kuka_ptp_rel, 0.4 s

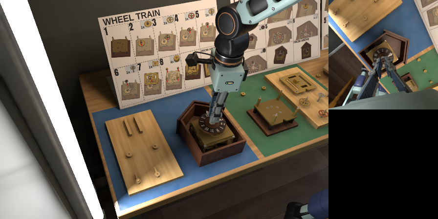R joints -26 32 -34 112 26 43 126, 482 -16 980, 1 0 -100, 51 -86 1, 12. Torso joints 430. Camera 380 502 1511, 31 -63 -72, -89 -46 2

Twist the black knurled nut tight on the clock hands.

PTP_REL {A1 -0.19, A2 0.14, A3 -0.11, A4 -0.18, A5 -0.20, A6 0.19, A7 0.42}
GRIP(26.2)
